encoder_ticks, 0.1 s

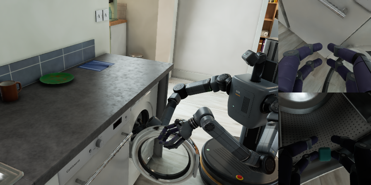R joints 57 48 -82 89 26 -85 -148, 740 -408 375, 34 -59 -73, -92 -37 -14, 30, tips 22 -25 176, 22 25 176, -22 25 176, -22 -25 176. L joints 43 23 -16 97 -139 81 -73, 780 89 672, 67 -36 -65, -24 -93 26, 11, tips 22 15 176, 22 -15 176, -22 -15 176, -22 15 176. Torso joints 192. Camera 1379 1013 1445, -39 -82 -41, -91 42 3
2696,2595,1110,3057,2346,1079,369,30,22,-25,176,22,25,176,-22,25,176,-22,-25,176,2537,2311,1861,3155,469,2972,1221,11,22,15,176,22,-15,176,-22,-15,176,-22,15,176,192

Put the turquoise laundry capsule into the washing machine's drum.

2698,2559,1098,2939,2326,1160,348,30,22,-25,175,22,24,176,-22,15,173,-22,-15,174,2537,2311,1861,3155,469,2972,1220,12,22,16,176,22,-15,176,-22,-15,176,-22,15,176,192
